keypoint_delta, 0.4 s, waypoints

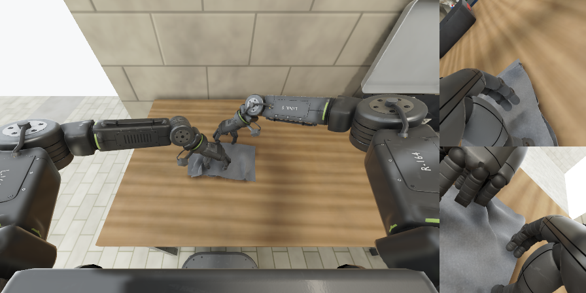R 24 502 412, -1 100 0, -100 -1 5, 43, tips 12 11 104, 20 67 105, 5 67 105, -8 34 55, -18 33 50. L -12 508 302, 1 100 -1, -100 1 -1, 43, tips 12 -11 105, 20 -67 106, 5 -68 106, -8 -34 56, -18 -33 50. Base. Head 0 52. Camera 549, 0 79 61, 100 0 0

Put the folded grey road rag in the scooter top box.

R484531504505500502496500501t500500500i500500500m500500500r500500500l500500500 L511528498501500503501499502t500500500i500500500m500500500r500500500l500500500 B500500500
